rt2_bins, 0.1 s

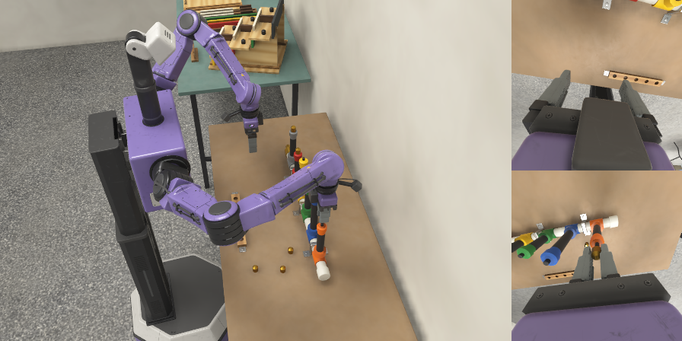R 492 -383 1051, 0 0 -100, -13 -99 0, 18. L 380 65 1019, 0 0 -100, -13 -99 0, 94. Base. Camera 93 -1251 2146, 16 71 -69, 97 -26 -4

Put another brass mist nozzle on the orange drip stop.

0 128 128 124 128 128 128 255 128 128 128 128 128 128 1 128 128 128
